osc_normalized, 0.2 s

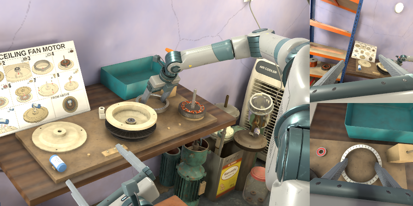R 617 -636 36, 34 -25 -90, -60 -80 0, 100. L 502 201 307, 77 -63 -8, -55 -72 43, 128. Base. Camera 190 914 920, 23 -85 -48, -95 -31 10

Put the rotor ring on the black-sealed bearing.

[0.001, -0.003, 0.009, 0.000, 0.000, 0.000, -0.81, 0.000, 0.000, 0.000, 0.000, 0.000, 0.000, -1.00, 0.000, 0.000, 0.000]
